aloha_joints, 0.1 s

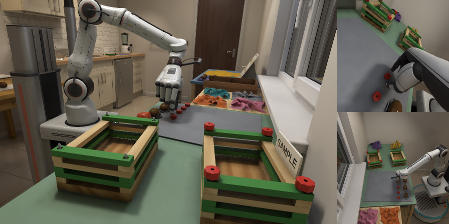R joints -14 8 107 -64 94 90, 542 -20 59, 1 0 -100, -4 -100 0, 22, tips 22 36 177, 22 97 178, 9 62 105, -14 57 94, -30 56 85. Torso joints 348. Base. Camera 689 -908 347, -18 93 -32, 98 20 4
[-0.239, 0.147, 1.870, -1.121, 1.639, 1.570, 0.16, 0.022, 0.036, 0.177, 0.022, 0.097, 0.178, 0.009, 0.062, 0.105, -0.014, 0.057, 0.094, -0.030, 0.056, 0.085, 0.348, 0.000, 0.000, 0.000]

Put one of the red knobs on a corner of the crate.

[-0.229, 0.167, 1.870, -1.111, 1.624, 1.582, 0.16, 0.022, 0.036, 0.177, 0.022, 0.097, 0.178, 0.009, 0.062, 0.105, -0.014, 0.057, 0.094, -0.030, 0.056, 0.085, 0.347, 0.000, 0.000, 0.000]
